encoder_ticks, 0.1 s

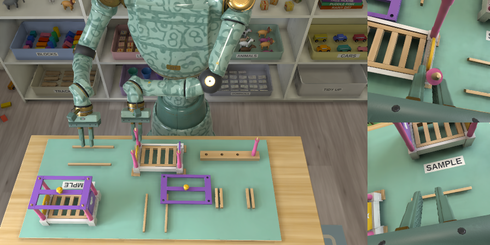R joints 15 30 -15 108 50 -87 -140, 509 -280 150, 57 9 -82, 14 -99 -1, 23. L joints 52 -9 -89 76 48 -109 -51, 429 -106 108, 55 7 -83, 13 -99 1, 13. Torso joints 382. Base. Camera 1188 224 1273, -59 -11 -80, -15 99 -2
2214,2394,1876,3280,2621,1060,455,23,2634,1947,1038,2916,2590,812,1470,13,382,0,0,2048

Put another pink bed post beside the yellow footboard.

2217,2394,1876,3275,2622,1062,453,23,2633,1944,1029,2895,2578,838,1463,0,382,0,0,2048
